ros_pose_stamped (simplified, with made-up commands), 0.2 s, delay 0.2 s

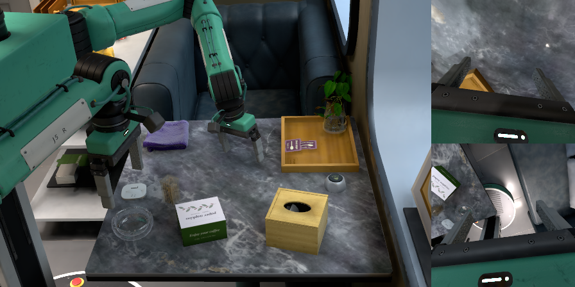R 448 -223 1091, 0 0 -100, 0 -100 0, 110. L 514 289 834, 14 9 -99, -91 40 -10, 108. Camera 908 -956 1683, -30 79 -53, 95 31 -8
right_pose: {position: {x: 0.4477, y: -0.2234, z: 1.0910}, orientation: {x: 1.000, y: 0.000, z: -0.001, w: 0.001}}
right_gripper: {position: 0.1100}
left_pose: {position: {x: 0.5136, y: 0.2895, z: 0.8340}, orientation: {x: -0.549, y: 0.832, z: -0.004, w: 0.084}}
left_gripper: {position: 0.1080}

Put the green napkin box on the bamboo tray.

right_pose: {position: {x: 0.4479, y: -0.2236, z: 1.0906}, orientation: {x: 1.000, y: -0.001, z: -0.001, w: 0.001}}
left_pose: {position: {x: 0.4893, y: 0.1944, z: 0.8488}, orientation: {x: -0.438, y: 0.892, z: 0.007, w: 0.115}}
left_gripper: {position: 0.1100}
